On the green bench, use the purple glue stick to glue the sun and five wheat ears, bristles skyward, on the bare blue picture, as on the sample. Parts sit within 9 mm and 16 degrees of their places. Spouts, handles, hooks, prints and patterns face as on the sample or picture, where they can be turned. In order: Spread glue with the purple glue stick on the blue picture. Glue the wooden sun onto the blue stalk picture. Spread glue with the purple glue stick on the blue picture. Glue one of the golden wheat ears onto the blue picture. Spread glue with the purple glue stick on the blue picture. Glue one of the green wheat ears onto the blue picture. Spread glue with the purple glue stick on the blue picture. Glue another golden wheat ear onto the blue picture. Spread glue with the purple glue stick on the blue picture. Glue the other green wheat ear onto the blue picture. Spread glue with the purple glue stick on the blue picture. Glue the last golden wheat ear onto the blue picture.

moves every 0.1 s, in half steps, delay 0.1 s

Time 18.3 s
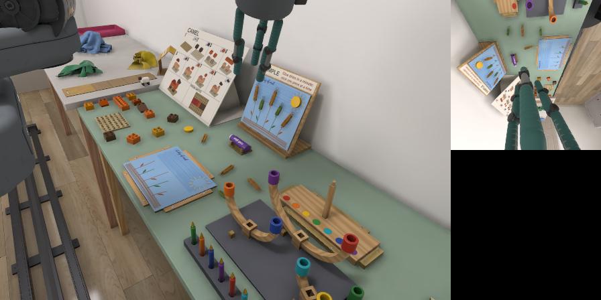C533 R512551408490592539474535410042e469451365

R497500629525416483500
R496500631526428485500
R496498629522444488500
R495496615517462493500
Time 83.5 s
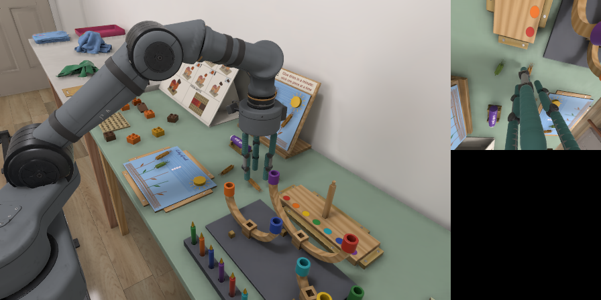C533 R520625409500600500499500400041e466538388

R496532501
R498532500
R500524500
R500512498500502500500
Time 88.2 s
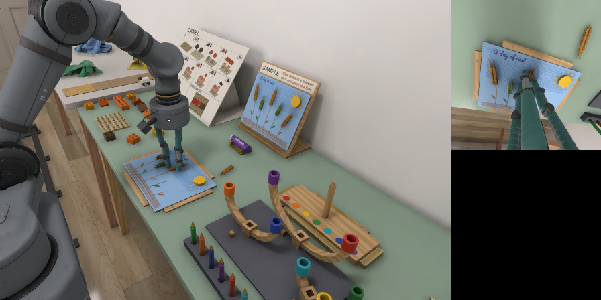C533 R464630427500600500600500507031e427524393

R500494500
R500474500
R505452505502502500511
R533448522505510503500
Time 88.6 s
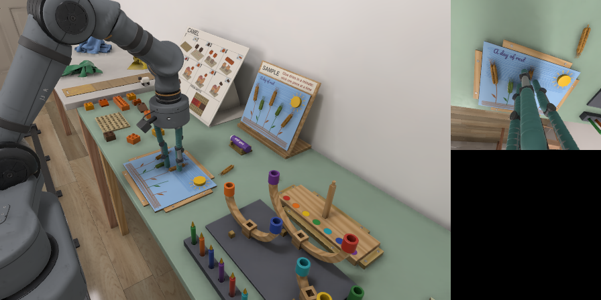C533 R464626427500600500600500507032e426522392

R563456541510524508500e549516511
R583474552517544517500
R587488553523562524500
R589496553526570530500
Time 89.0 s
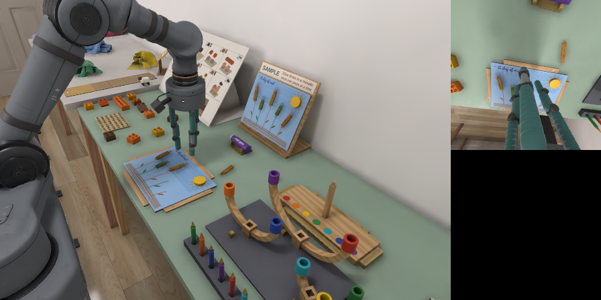C533 R475618435495600507599506489042e436525394

R589500555525572534500
R589500555521570539500
R588502555520568541500
R582508550517556536500
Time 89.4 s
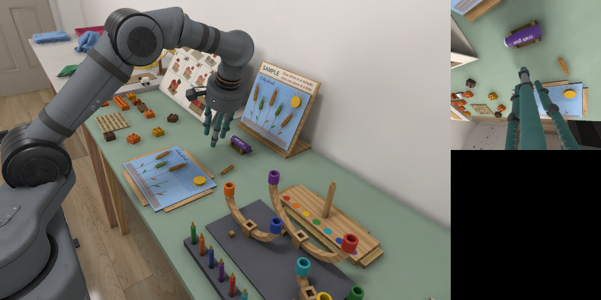C533 R495617446480593529575534444042e460535395

R572510546511542528500
R551510535507524517500
R532508520505510507500
R514504512
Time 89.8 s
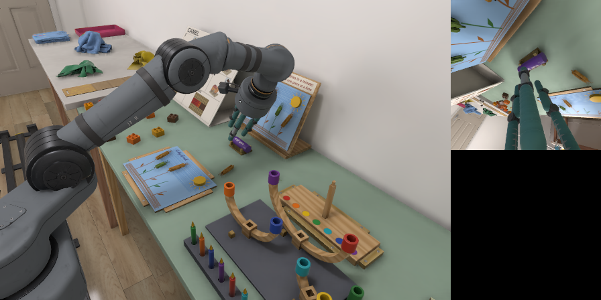C533 R510619455472586543546551427042e478548395

hold
hold
hold
R503520495500498500500
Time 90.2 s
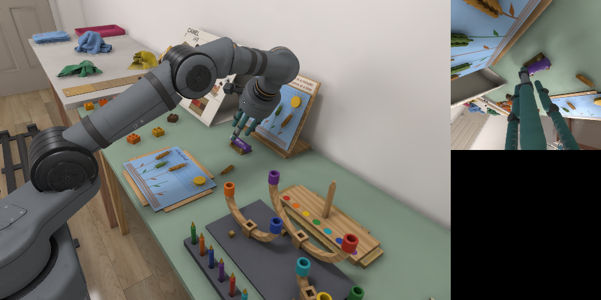C533 R511620457472585545544553427042e480550395

R505540493500496500493
R505540495
R502528500
R500514500
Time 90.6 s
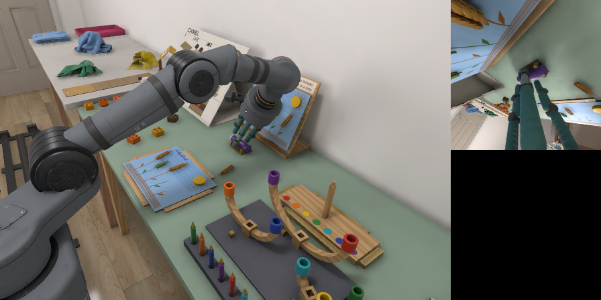C533 R512626456471585545545553428036e482553395

hold
hold
hold
hold
